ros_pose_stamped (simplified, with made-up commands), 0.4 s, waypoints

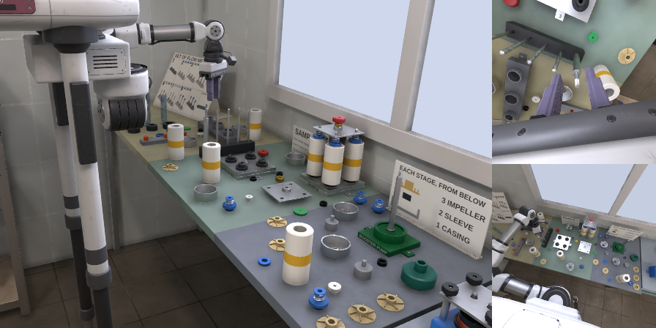R 630 284 237, 1 -1 -100, -83 -56 -1, 32. Base. Camera -38 -1109 588, 47 80 -36, 87 -49 4
pose: {position: {x: 0.6304, y: 0.2838, z: 0.2366}, orientation: {x: 0.884, y: -0.468, z: 0.008, w: 0.001}}
gripper: {position: 0.0321}
base: {forward: 0.0000, left: 0.0000, turn_left: 0.000}

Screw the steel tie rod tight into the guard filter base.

pose: {position: {x: 0.6139, y: 0.3126, z: 0.2341}, orientation: {x: 0.905, y: -0.424, z: 0.005, w: -0.003}}
base: {forward: -0.0001, left: 0.0002, turn_left: 0.000}
